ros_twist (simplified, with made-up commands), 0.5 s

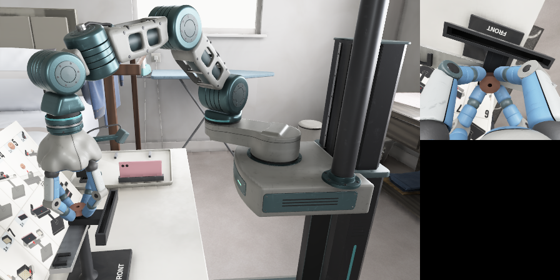R 531 262 193, 0 0 -100, 41 91 0, 24, tips 0 -22 157, 21 0 157, 0 21 157, -22 0 157. Base. Camera 324 803 533, -9 -93 -35, -100 9 2

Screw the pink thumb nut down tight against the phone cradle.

twist: {linear: {x: 0.001, y: 0.001, z: 0.000}, angular: {x: 0.00, y: 0.00, z: -1.27}}
gripper: {position: 0.009}
thumb: {thumb_x: 0.000, thumb_y: 0.004, thumb_z: -0.001}
index: {index_x: -0.005, index_y: 0.000, index_z: -0.002}
middle: {middle_x: 0.000, middle_y: -0.006, middle_z: -0.003}
ring: {ring_x: 0.007, ring_y: 0.000, ring_z: -0.002}
cmd_vel: {linear: {x: 0.000, y: 0.000}, angular: {z: 0.000}}
